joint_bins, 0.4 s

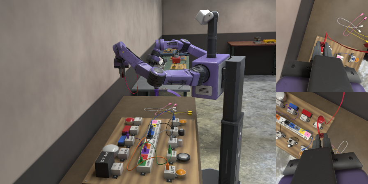R joints 115 -1 94 84 -59 -80 52, 432 213 349, 27 46 -85, 86 -50 0, 12. L joints 104 64 101 85 -33 -112 2, 558 328 350, 23 -39 -89, -87 -50 -1, 12. Torso joints 743. Base. Camera -438 1757 749, 50 -81 -29, -86 -51 -4

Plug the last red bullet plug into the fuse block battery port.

128 128 128 128 128 128 128 0 128 128 128 128 128 128 128 0 128 128 128 128
